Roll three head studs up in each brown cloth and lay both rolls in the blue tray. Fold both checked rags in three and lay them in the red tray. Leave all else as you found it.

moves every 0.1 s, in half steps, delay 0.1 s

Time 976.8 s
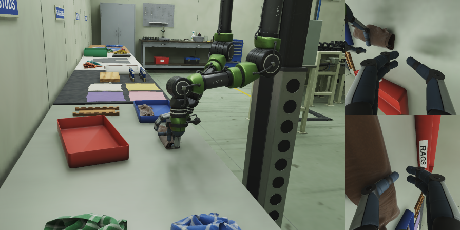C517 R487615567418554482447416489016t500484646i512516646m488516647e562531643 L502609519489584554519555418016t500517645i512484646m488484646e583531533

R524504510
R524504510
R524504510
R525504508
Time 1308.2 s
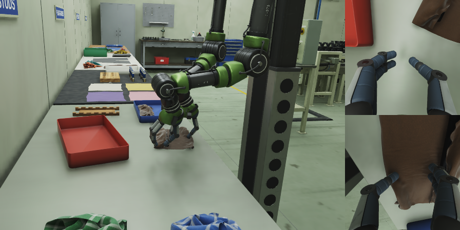C517 R516621572493600499401493491062t500484645i512562650m488563649e550531635 L490608517469594514590524537027t500522646i512479646m488479646e571531530

Ri500495500m500495500
Ri500495500m500495500
Ri500494500m500495500
Ri500495499m500495499
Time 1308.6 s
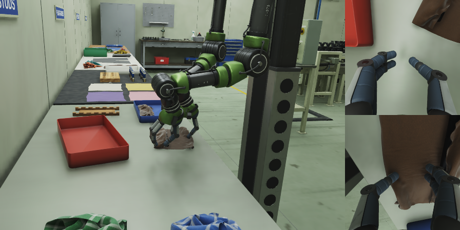C517 R516621572493600499401493491055t500484645i512556649m488555649e550531635 L490608517469594514590524537027t500522646i512479646m488479646e571531530

Ri500495499m500496499
Ri500495499m500496499
Rt500491500i500503498m500503498 L503500503t500503500i500497500m500497500
R503500503t500491501i500496499m500496499 L511500506499498497500
R503494503t500492501i500491499m500492499 L522498511t500502500
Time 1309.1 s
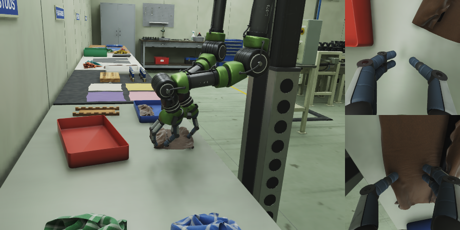C517 R516621572493600499401493491054t500480644i512551647m488551647e550531635 L491608517469594513590524537030t500524646i512477646m488477646e572531530

R505488504499500502500i500489499m500490499 L535498520495496496500
R506480502499500504500i500489500m500489500 L548498528493496496500
R504476501i500488500m500488500 L554498533492494493500
R502476501499500504500i500488500m500488500 L556498535492494493500
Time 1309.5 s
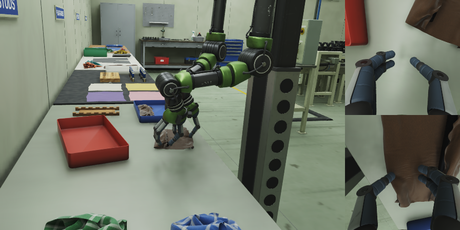C517 R516618572491600499401491491045t500475646i512537647m488538647e551531636 L497608521471595510590523538032t500525646i512476646m488476646e578531532

R501480503i500488500m500488500 L553500537494494494500
R501482504499502504500t500503500i500499500m500499500 L549500535494494494500
R501482509499504502500t500509498i500495499m500495499 L545500536494496492500
R504484514499506502500t500500499i500499500m500498500 L545500536494496492500
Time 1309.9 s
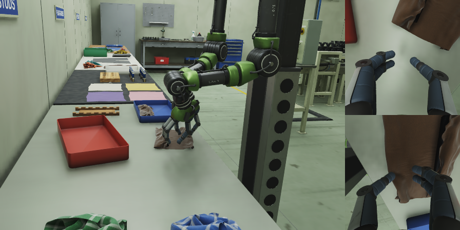C517 R516616572490599499401490491036t500477645i512529647m488530647e552531637 L504608525474596506589521540032t500525646i512476646m488476646e583531533

R505484523t500505498i500492499m500492499 L542502537497496491500
R507486530500506500500t500495501i500497500m500496500 L542502539499496491500
R507486536498506499500 L538502538499496491500
R506488538498508499500 L538504538499496491500
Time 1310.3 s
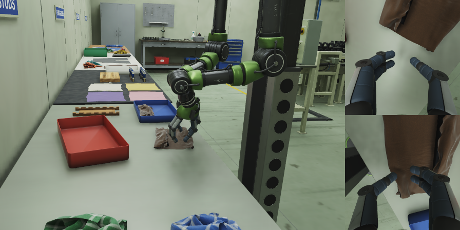C517 R517613575490599499401490494028t500478645i512524646m488524646e554531641 L510609531479598503589518541032t500525646i512476646m488476646e589531533

R508490539 L536504539499496491500
R508492539499506502500 L536506539499496491500
R511496537498506499500 L533506540499498489500
R510496535498506499500 L533508540499498489500
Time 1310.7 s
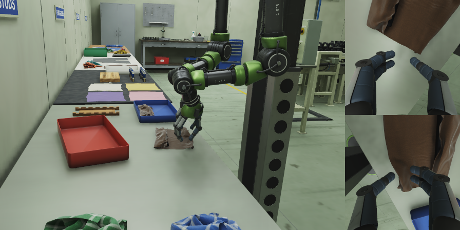C517 R518612582490599498401490498032t500475645i512524646m488524646e559531646 L516610537484599502589513543032t500525646i512476646m488476646e593530532

R510500533499506496500 L530508542499498489500
R509500530497506495500 L529510541499496491500
R510502533498506493500 L524510542501496492500
R511504531497506495500 L522510541501496492500
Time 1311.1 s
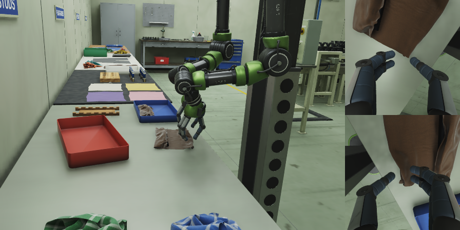C517 R519612586492600497400492501032t500475645i512524646m488524646e562530649 L520611543489599501589509544032t500525646i512476646m488476646e593530531

R510504527499506496500 L520508536501498492500
R510504522499504497500 L516506528500498494500
L509504518
L505502510
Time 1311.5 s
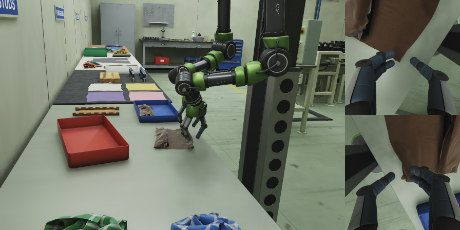C517 R521613590494600497400494504032t500475645i512524646m488524646e564530651 L523612548493600501589506546032t500525646i512476646m488476646e593530530

hold
hold
hold
R493498496 L504498489
R483496488502498501500 L506498475
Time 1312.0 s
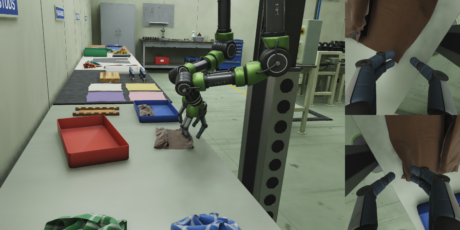C517 R521613591494600497400494504032t500475645i512524646m488524646e565530651 L523613549494600501589505546032t500525646i512476646m488476646e593530530

R470494475501496503500 L511496455
R461492466503494503500 L514496439501500503500
R458492463503492503500 L518496428503500503500
R456492460503492503500 L521498425
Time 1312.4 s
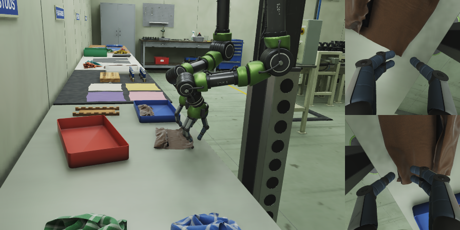C517 R516612587493600497400493502032t500475645i512524646m488524646e562530648 L525612542493600502589506546032t500525646i512476646m488476646e595530531

R458494461501492503500 L518498434501500503500
R461498460502492501500 L513498447
R463500460503492499500 L509498467499500502500
R463500458503492499500
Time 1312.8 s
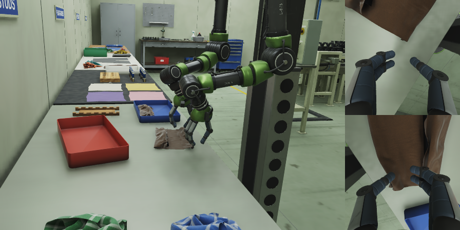C517 R509611580493600499400493497032t500475645i512524646m488524646e554531640 L527612532491600503588506546032t500525646i512476646m488476646e597529535

R467502460503492499500
R470504463501494496500
R478506472501494496500
R483506480501494496500
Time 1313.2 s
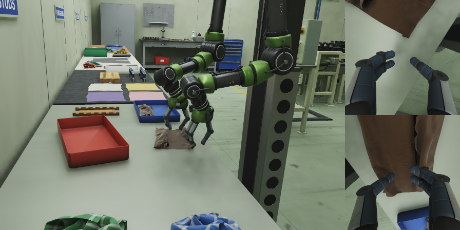C517 R504612574494600500400494493032t500475645i512524646m488524646e547531633 L527612531491600503588506546032t500525646i512476646m488476646e598529535

R489508488
R494510494
R497514497
R500518500
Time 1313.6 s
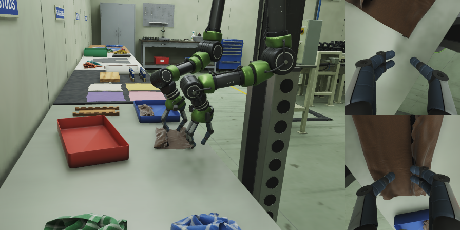C517 R502613572495600500400495491032t500475645i512524646m488524646e544530630 L527612531491600503588506546032t500525646i512476646m488476646e598529535

R500518500
R502518501
R504516501
R506516502
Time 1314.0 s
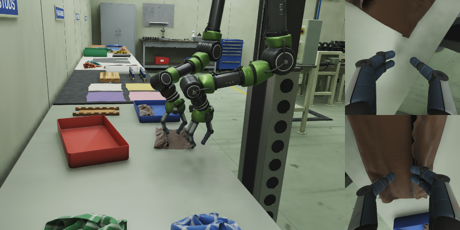C517 R502617572495600500400495491032t500475645i512524646m488524646e543530629 L527612531491600503588506546032t500525646i512476646m488476646e598529535

R508514503
R508514503
R509512503
R509512503
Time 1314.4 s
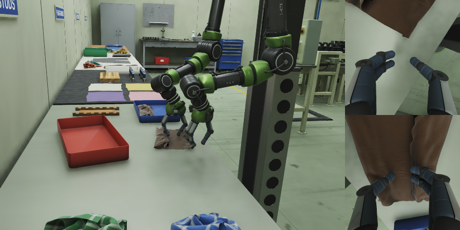C517 R503619572495600500400495491032t500475645i512524646m488524646e543530629 L527612531491600503588506546032t500525646i512476646m488476646e598529535

R509510503
R509508503
hold
hold
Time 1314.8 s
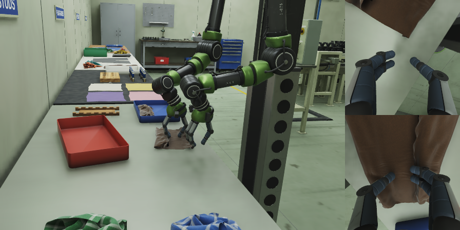C517 R504620573495600500400495491032t500475645i512524646m488524646e544530629 L527612531491600503588506546032t500525646i512476646m488476646e598529535

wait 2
R504498501
R506496502
R511494504 L501498503
R515490505 L503498505
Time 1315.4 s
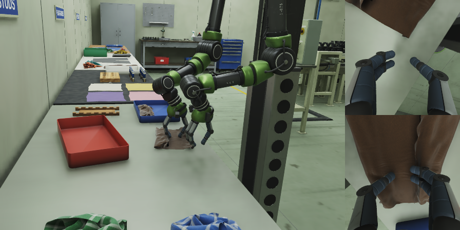C517 R504620573495600500400495491032t500475645i512524646m488524646e544530629 L527612531491600503588506546032t500525646i512476646m488476646e598529535

R520484509 L502498507
R521480513497502501500 L501500509
R522474524497506501500 L499500510
R522470530 L498500512
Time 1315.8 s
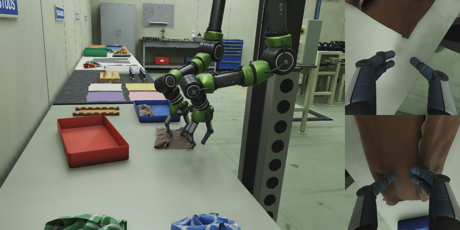C517 R507618574495600499400495492032t500475645i512524646m488524646e548531633 L527612532491600503588506546032t500525646i512476646m488476646e598529535

R525474538498508499500 L498498520
R527480540498508499500 L498498527
R529488545498508499500 L494500536499500497500
R532494549498508499500 L492502544
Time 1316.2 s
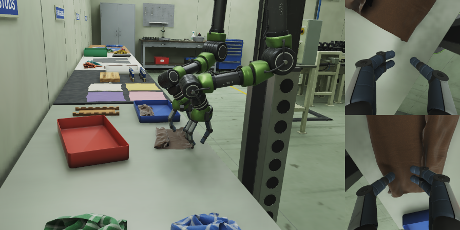C517 R510615579495600499400495495032t500475645i512524646m488524646e552531638 L527612534491600503588506546032t500525646i512476646m488476646e598529534

R534496549499508497500 L489502551499500496500
R535498547501510498500 L489502553
R530498542501510498500 L489502553499500496500
R525500533501508498500 L491506547
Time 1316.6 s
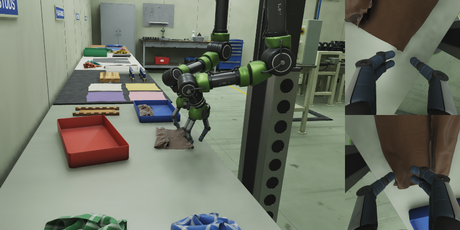C517 R516614587496600498400496501032t500475645i512524646m488524646e560531646 L525612542493600502589505546032t500525646i512476646m488476646e595530531

R518504523501506496500 L494508538499500496500
R509508511501504496500 L495512528500500494500
R504518506503502492500 L496518520501500492500
R501524503503502492500 L497526516499500491500
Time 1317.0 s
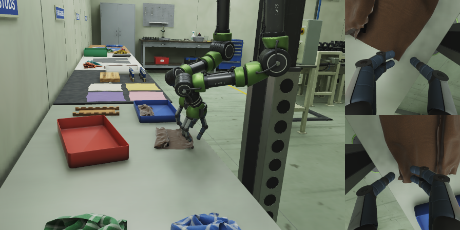C517 R518614590497600499400497504032t500475645i512524646m488524646e562530647 L524613548496600501589503546032t500525646i512476646m488476646e592530530

R500526500 L497530509499500491500
R500526500501500496500 L497528508
R500520500 L501524503
R502516501501500498500 L501518503501500498500
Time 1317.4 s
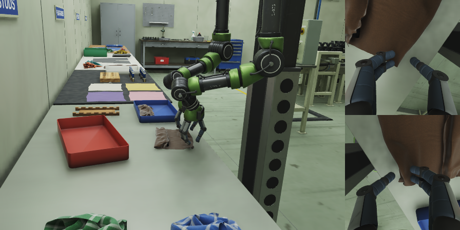C517 R518618591501600500400501504032t500475645i512524646m488524646e559531645 L523618549501600501589499546032t500525646i512476646m488476646e586531531

hold
hold
hold
hold
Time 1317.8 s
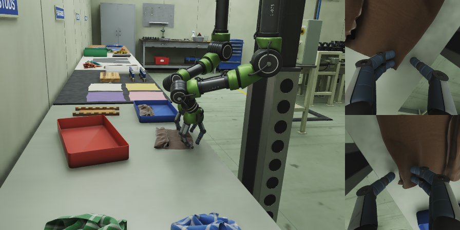C517 R518620591502600500400502504032t500475645i512524646m488524646e559531644 L523620550501600501589498546032t500525646i512476646m488476646e585531531

hold
R502502501 L502502501
R502504501
R502506501
R500508500 L500502500
R500508500 L500502500
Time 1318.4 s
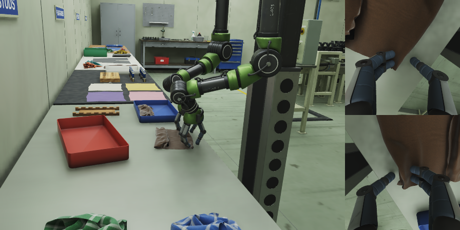C517 R518621591502600500400502504032t500475645i512524646m488524646e559531644 L523620550501600501589498546032t500525646i512476646m488476646e585531531

R502508501
R502508501i500500501 L502504501
Rm500501501
R502506501i500501501
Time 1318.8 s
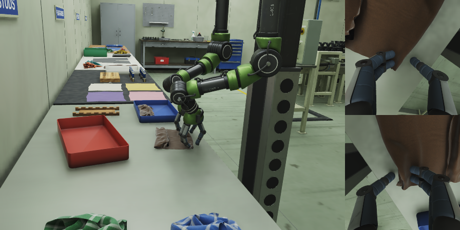C517 R518621591501600500400501504031t500475645i512523646m488523646e558531644 L523621550501600501589498546032t500525646i512476646m488476646e585531531

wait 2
Rt500505500i500497501m500497501 L501502498t500494499i500504500m500504500
R499506502 L499502497
R497506501t500505500i500496501m500496501 L495502496t500495500i500504500m500504500
R495504503t500505500i500496500m500496500 L495500496t500496500i500504500m500504500
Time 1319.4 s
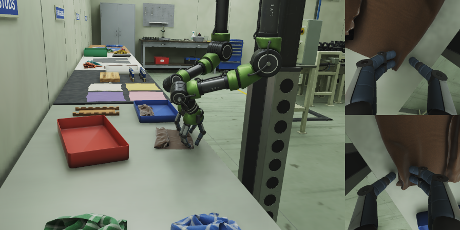C517 R518621590501600500400501504025t500478645i512521646m488521646e558531644 L523621550501600501589499546025t500521645i512479646m488479646e585531531

R495504503t500505500i500496500m500496500 L495500496t500496501i500504501m500504501
R495504503t500505500i500496500m500496500 L495500496t500495500i500504500
R493506502t500505500i500496501 L493502496t500495500i500504500m500504500
R493506502t500505500m500497501 L493502496t500495500i500505500m500505500
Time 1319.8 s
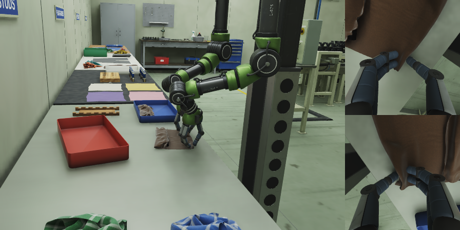C517 R516621591501600500400501504014t500484645i512515646m488516646e558531643 L522621549501600501589499546014t500515646i512484646m488484646e584531531

R493506502t500505500i500496501m500497501 L493502496t500495500m500504500
R493504502t500505500i500496500m500497500 L495504496t500495500i500504500m500504500
R493506502t500505500i500496500m500496500 L495504496t500495500i500504500m500504500
R493506502t500504500i500496500 L493504496t500495500i500504500m500504500
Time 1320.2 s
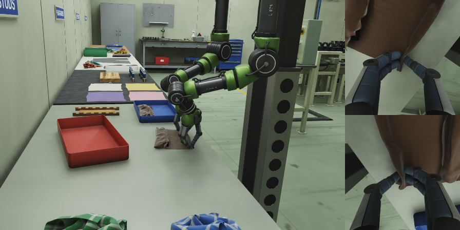C517 R515621591501600500400501504005t500489645i512511646m488511646e557531643 L521621548501600501589498546005t500510645i512488646m488488646e583531531

Rt500504501i500496501m500497501 Lt500495500i500504500m500504500
Rt500504501i500496501m500497501 Lt500495500i500504500m500504500
R497504501t500505500i500496500m500496500 Lt500495500i500504500m500504500
Rt500506500i500494500m500495500 Li500505500m500505500
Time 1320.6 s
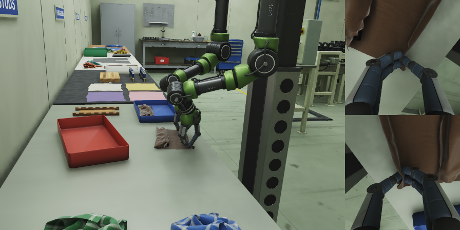C517 R514621591502600500400502504000t500493646i512507647m488508647e556531642 L520621548502600501589498546000t500506646i512492647m488492647e582531531

Ri500494499m500494500 L498504499t500498499i500506500m500506500
Rt500502499i500498499 Li500507499m500507499
Rt500509496i500493497m500495497 Lt500495498i500503498m500503498
Rt500517491i500487494m500488494 Lt500486494i500508496m500508496
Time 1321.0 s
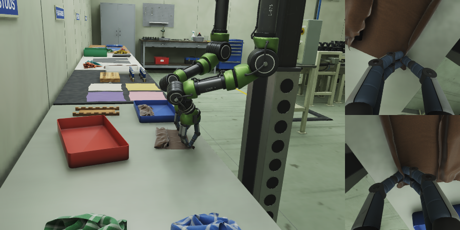C517 R514621591502600500400502504000t500493647i512506648m488506648e556531642 L520621548501600501589498546000t500507647i512494648m488494648e582531531

Rt500525486i500481491m500483491 Lt500478489i500514493m500514493
Rt500526485i500479490m500481490 Lt500474485i500519490m500519490
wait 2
R501502503499500502500 L499500497499500502500
R501498503 L499496497499502504500
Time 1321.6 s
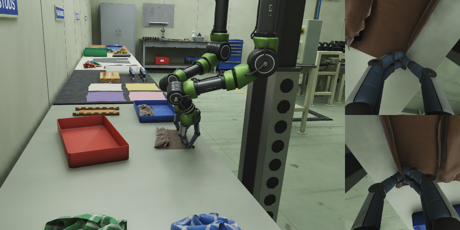C517 R514621591502600500400502504000t500494646i512505647m488505647e556531642 L520621548501600501589498546000t500506646i512494647m488494647e582531531

R501490503498500506500 L499488497500502506500
R501482503497500508500 L498480499499502508500
R501474503497498509500 L498474499499502510500
R499472502495498509500 L496472499499502510500
